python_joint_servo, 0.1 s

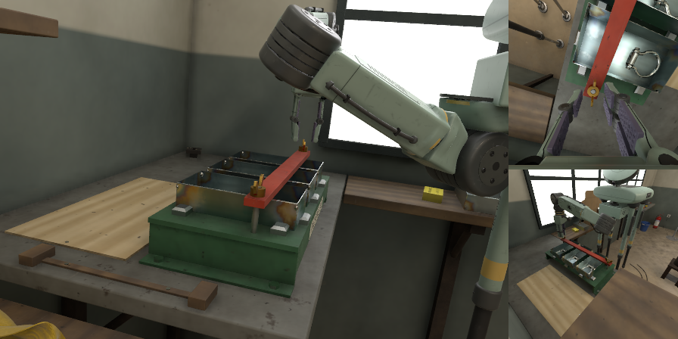R joints -33 113 66 117 -121 -100 -20, 545 -199 166, 0 1 -100, 94 34 0, 36. Torso joints 617. Base. Camera 405 762 289, 25 -94 -23, -96 -28 9
arm.servo_j([-0.581, 1.964, 1.159, 2.033, -2.110, -1.739, -0.352])
arm.gripper.move(0.036)
torso.move(0.617)
base.move(0.000, 0.000, 0.000)

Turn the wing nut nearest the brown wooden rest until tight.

arm.servo_j([-0.581, 1.939, 1.184, 2.063, -2.077, -1.711, -0.362])
